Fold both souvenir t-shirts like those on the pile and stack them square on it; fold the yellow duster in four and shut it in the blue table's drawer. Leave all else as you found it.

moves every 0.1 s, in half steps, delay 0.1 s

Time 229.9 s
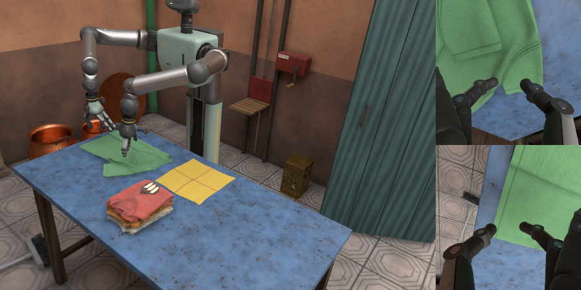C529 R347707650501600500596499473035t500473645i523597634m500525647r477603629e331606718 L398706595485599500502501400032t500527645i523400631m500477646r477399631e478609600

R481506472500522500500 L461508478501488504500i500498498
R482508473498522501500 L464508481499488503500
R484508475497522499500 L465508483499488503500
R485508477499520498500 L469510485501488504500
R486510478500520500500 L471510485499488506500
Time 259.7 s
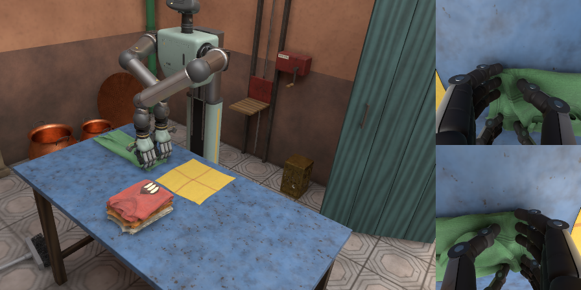C529 R436724619497600493577498436020t500479645i523517646m500517647r477516646e391622672 L419723597500600499423500563021t500521644i523484647m500482646r477482646e479608600

Rt500499500i500496500m500494499r500495500 Li500505500m500505500r500504500
Ri500496500m500494499r500495500 Li500505500m500505500r500504500
Ri500496500m500495500r500495500 Lt500502501i500505500m500505500r500504500
Ri500496500m500495500r500495500 Li500505500m500505500r500504500
Ri500496500m500495500r500495500 Li500506500m500505500r500504500
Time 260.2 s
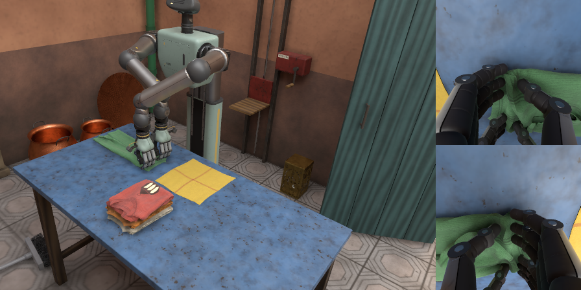C529 R436724619497600493577498436013t500479645i523511646m500510647r477509647e391622672 L419723597500600499423500563017t500523644i523490647m500488647r477488646e479608600

Ri500496501m500494500r500495500 Li500506500m500505500r500504500
Ri500496501m500494500r500495500 Li500506500m500506500r500504501
Ri500495500m500494499r500495499 Li500505499m500506499r500505500
Ri500495500m500494499r500496500 Lm500506500r500505500
Ri500499500m500498499r500499500 Lm500506499r500506499
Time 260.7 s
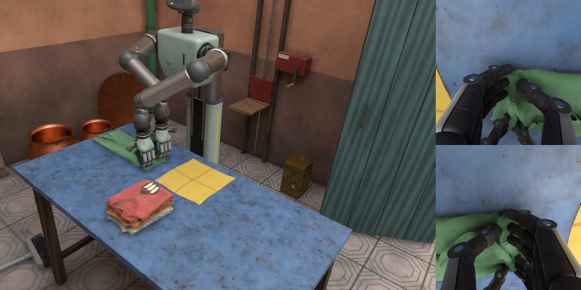C529 R437724619497600493577498437009t500479645i523505647m500505647r477503647e391622672 L419723597500600499423501563011t500523644i523498647m500494647r477493647e479607600

Rt500505499i500499499m500496498r500498499 Lm500502499r500501499
Rt500509497i500497498m500494497r500496498 Lt500496499i500503499m500503498r500502499
Rt500512496i500496498m500493497r500495497 Lt500491498i500505498m500505497r500503498
Rr500496498 Lt500489497i500506497m500506497r500504498
Li500504498
